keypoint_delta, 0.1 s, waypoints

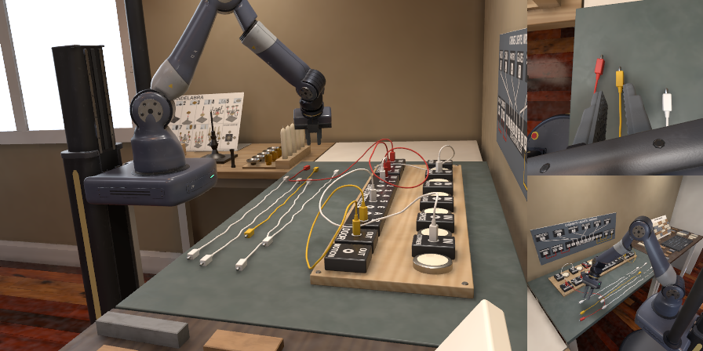R 140 255 1547, 6 81 59, 99 1 -10, 21. Base. Camera 1187, -2 22 97, 100 7 0

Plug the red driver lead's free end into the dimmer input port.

R459520503537481525534481509 B501501500
